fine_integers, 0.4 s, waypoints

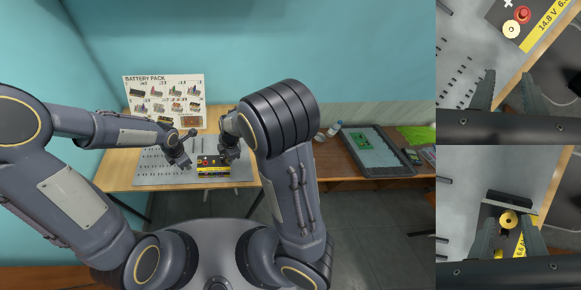R 423 -57 115, 0 0 -100, -94 -34 0, 31. L 386 121 139, 10 -14 -98, -83 -56 0, 31. Base. Camera 46 -1 742, 59 -2 -81, -3 -100 0
42253,-5691,11497,25669,-18104,82,3100,38611,12087,13937,26986,-14261,2387,3100,0,0,0

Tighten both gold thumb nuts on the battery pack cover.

42261,-5695,11470,31011,-4924,-43,3100,38604,12107,13923,26990,-14264,2382,3100,-15,-11,-2
